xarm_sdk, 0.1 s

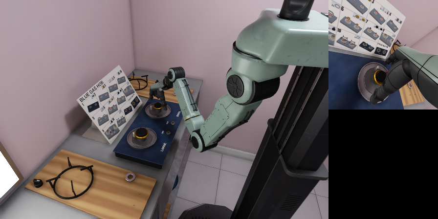R 434 -436 138, 0 0 -100, 76 -65 0, 78, tips 19 -12 148, 19 118 150, 8 52 89, -13 49 79. Base. Camera 255 570 865, 11 -79 -61, -99 -15 1
arm.set_servo_cartesian([434.1, -436.1, 137.9, 179.7, 0.0, 49.8])
arm.set_gripper_position(573)
arm.move_thumb(19.1, -11.7, 147.9)
arm.move_index(19.3, 118.2, 150.4)
arm.move_middle(8.3, 52.1, 89.4)
arm.move_ring(-13.4, 48.7, 79.5)
base.move(0.0, 0.0, 0.0)

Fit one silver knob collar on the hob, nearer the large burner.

arm.set_servo_cartesian([439.3, -392.5, 137.8, 179.7, 0.1, 49.5])
arm.set_gripper_position(478)
arm.move_thumb(19.1, -0.8, 148.5)
arm.move_index(19.2, 110.1, 149.9)
arm.move_middle(8.3, 52.0, 88.8)
arm.move_ring(-13.4, 48.7, 79.6)
